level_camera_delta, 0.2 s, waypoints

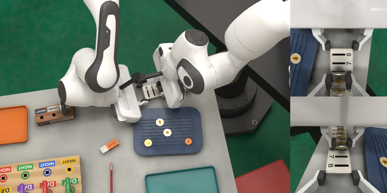R -72 1443 687, 82 53 22, 26 0 -97, 49. L -6 1423 699, -36 93 -10, -26 0 97, 25. Camera 1465, -4 90 42, 100 4 0

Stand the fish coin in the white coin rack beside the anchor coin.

R500501500500500500492 L501505501500500500495
